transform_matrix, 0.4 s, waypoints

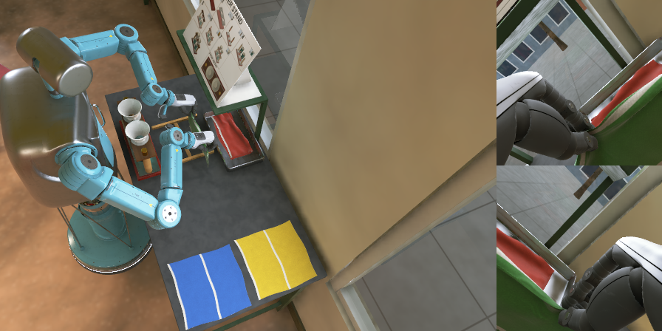R 512 -121 160, 26 -1 -97, 97 0 26, 0, tips 14 28 124, 20 41 122, 5 40 122. L 501 65 159, 26 0 -97, -97 0 -26, 0, tips 16 -38 125, 22 -50 126, 4 -46 125. Base. Camera 197 -913 1500, 28 42 -86, 92 -39 10
right matrix: 0.002 0.965 0.261 0.512 1.000 0.000 -0.005 -0.121 -0.005 0.261 -0.965 0.160; gripper: 0.000; thumb: 0.014 0.028 0.124; index: 0.020 0.041 0.122; middle: 0.005 0.040 0.122
left matrix: 0.000 -0.965 0.262 0.501 -1.000 0.000 -0.003 0.065 0.003 -0.262 -0.965 0.159; gripper: 0.000; thumb: 0.016 -0.038 0.125; index: 0.022 -0.050 0.126; middle: 0.004 -0.046 0.125
base: 0.000 0.000 0.000

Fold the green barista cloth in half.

right matrix: 0.001 0.965 0.262 0.512 1.000 -0.001 -0.003 -0.123 -0.003 0.262 -0.965 0.160; thumb: 0.018 0.053 0.115; index: 0.018 0.028 0.115; middle: 0.005 0.037 0.120
left matrix: 0.000 -0.965 0.263 0.501 -1.000 0.001 0.001 0.064 -0.002 -0.263 -0.965 0.159; thumb: 0.019 -0.071 0.111; index: 0.019 -0.030 0.116; middle: 0.005 -0.036 0.120
base: -0.019 -0.087 -0.003
